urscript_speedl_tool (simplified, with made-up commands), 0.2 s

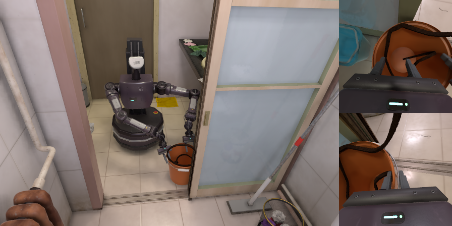R 48 1315 1234, 37 70 -61, -91 14 -39, 20. L 228 1257 1314, 14 90 -41, -97 4 -24, 58. Camera 1556, 2 56 83, 100 -4 0

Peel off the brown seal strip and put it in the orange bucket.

right: speedl(in_tool([0.000, 0.000, 0.000, 0.00, 0.00, 0.00]), a=5)
right: rq_move(221)
left: speedl(in_tool([0.038, 0.030, -0.108, -0.42, 0.21, -0.04]), a=5)
left: rq_move(120)
